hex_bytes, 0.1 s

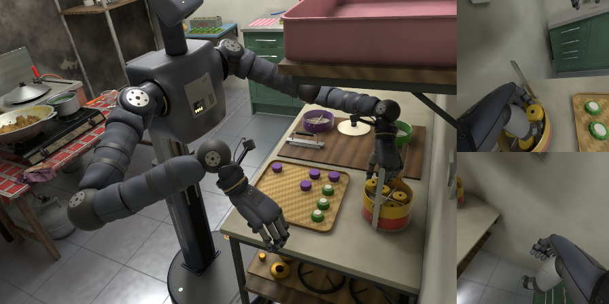R 8 588 540, 0 100 0, 80 0 -60, 47, tips 15 16 124, 21 78 125, 4 79 125, -12 79 122, -28 81 109. L 345 699 802, -29 96 -5, -4 4 100, 21, tips 15 -22 124, 15 -72 125, 7 -44 68, -10 -41 61, -21 -40 55. Base. Camera 833, -8 55 83, 99 14 0

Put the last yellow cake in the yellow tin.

80080080080080080080E8008008008008008008008008008008008008008008007F27EA7FF800800800EF1800800800800800800800800800800800800800800800800800800
